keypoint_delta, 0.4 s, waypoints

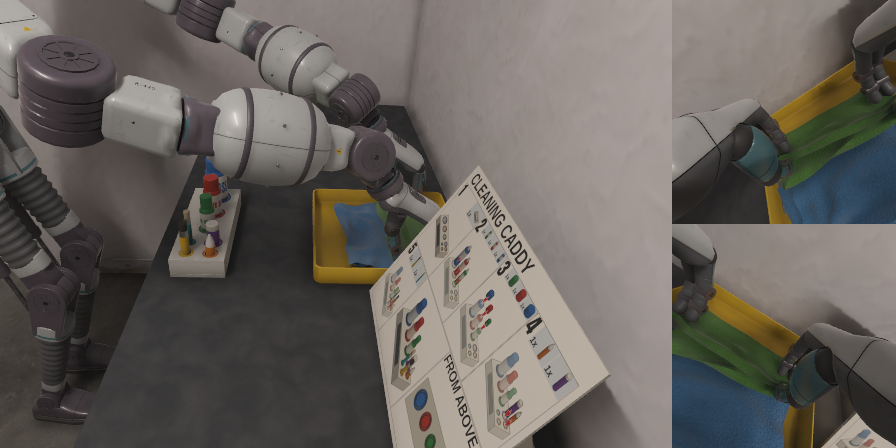R 176 581 808, -3 100 1, 100 3 2, 17, tips 21 39 154, 30 76 155, 5 77 155. L 171 575 1006, -2 100 -1, -100 -2 -3, 14, tips 22 -42 152, 30 -75 154, 6 -77 154. Base. Camera 611, 3 54 84, 100 -6 0

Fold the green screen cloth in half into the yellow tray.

R503504501503500498494501498t500500500i500500500m500500500 L503508500496500500506500500t500504501i500499501m500499500 B500500500
